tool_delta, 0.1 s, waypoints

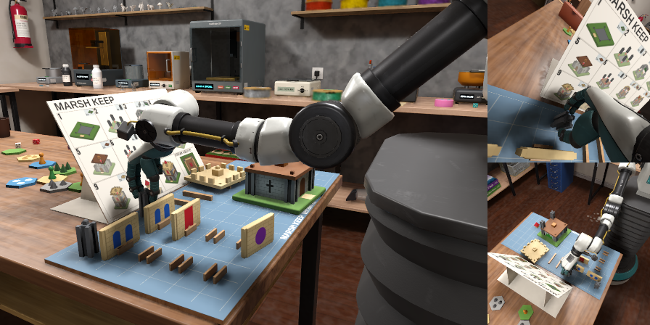R -218 295 780, 0 100 0, -74 0 67, 37, tips 15 21 124, 24 73 125, 6 73 125, -10 40 66, -21 39 59. Base. Camera 357, 0 27 96, 100 0 0

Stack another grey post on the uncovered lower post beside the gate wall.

R500501501500501500501t499499500i500500500m500500500l499500500 B500500500
